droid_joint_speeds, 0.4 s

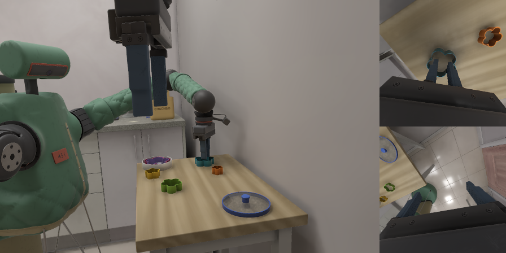R joints -5 115 26 106 -60 101 -154, 584 -541 295, 0 0 -100, 0 -100 0, 110. L joints 117 39 -110 118 107 -78 50, 654 94 38, 0 0 -100, -40 -92 0, 22. Torso joints 454. Camera 648 -875 316, -5 98 -17, 100 4 -5

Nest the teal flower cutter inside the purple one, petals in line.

[0.00, 0.00, 0.00, 0.00, 0.00, 0.00, 0.00, 0.00, -0.04, -0.01, -0.03, 0.01, -0.07, 0.03, 0.05, 0.70, 0.000]
